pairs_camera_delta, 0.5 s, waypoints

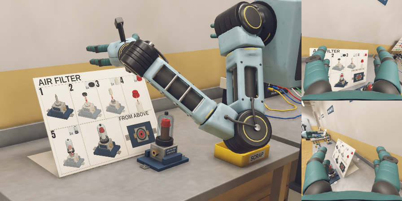R 242 -239 1610, -99 5 -16, -16 -23 96, 112, tips 19 -66 131, 19 66 131, -19 66 131, -19 -66 131. L -99 -141 1258, -33 -20 92, 92 -29 27, 112, tips 19 66 131, 19 -66 131, -19 -66 131, -19 66 131. Base. Camera 585, 6 -96 -27

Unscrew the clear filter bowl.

R: position x=-1 y=+0 z=-6 rotation rx=+0.3 ry=+0.0 rz=-0.1 | L: position x=-2 y=+2 z=-6 rotation rx=+0.3 ry=+0.0 rz=+0.0 | base forward=-64 left=+87 turn_left=+0.0
